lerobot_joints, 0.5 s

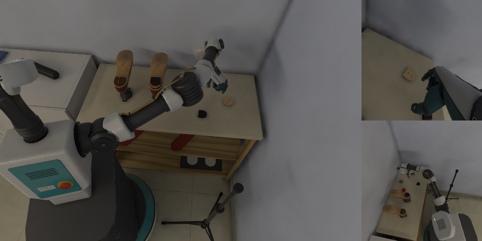R joints -12 110 55 -97 92 -80, 328 -716 98, -5 5 -100, -67 -75 0, 44, tips 15 6 125, 15 87 125, 6 44 74, -10 40 66, -21 39 59. Torso joints 190. Base. Camera -343 -347 922, 53 -15 -84, -23 -97 3
{"j1.pos": -11.5, "j2.pos": 109.7, "j3.pos": 55.5, "j4.pos": -97.2, "j5.pos": 92.0, "j6.pos": -80.2, "grip.pos": 46, "thumb_x.pos": 14.9, "thumb_y.pos": 6.5, "thumb_z.pos": 124.7, "index_x.pos": 15.1, "index_y.pos": 87.5, "index_z.pos": 125.3, "middle_x.pos": 6.4, "middle_y.pos": 43.6, "middle_z.pos": 74.0, "ring_x.pos": -9.5, "ring_y.pos": 39.9, "ring_z.pos": 66.1, "little_x.pos": -21.3, "little_y.pos": 38.9, "little_z.pos": 59.4, "t1.pos": 190.5, "forward.pos": 0.0, "left.pos": 0.0, "turn_left.pos": 0.0}

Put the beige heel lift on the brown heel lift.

{"j1.pos": -23.5, "j2.pos": 106.5, "j3.pos": 41.5, "j4.pos": -91.9, "j5.pos": 78.8, "j6.pos": -85.7, "grip.pos": 46, "thumb_x.pos": 14.9, "thumb_y.pos": 6.3, "thumb_z.pos": 124.7, "index_x.pos": 15.1, "index_y.pos": 87.2, "index_z.pos": 125.8, "middle_x.pos": 6.4, "middle_y.pos": 43.5, "middle_z.pos": 74.0, "ring_x.pos": -9.5, "ring_y.pos": 39.9, "ring_z.pos": 66.2, "little_x.pos": -21.6, "little_y.pos": 38.9, "little_z.pos": 58.8, "t1.pos": 190.5, "forward.pos": -0.1, "left.pos": 0.1, "turn_left.pos": 0.0}
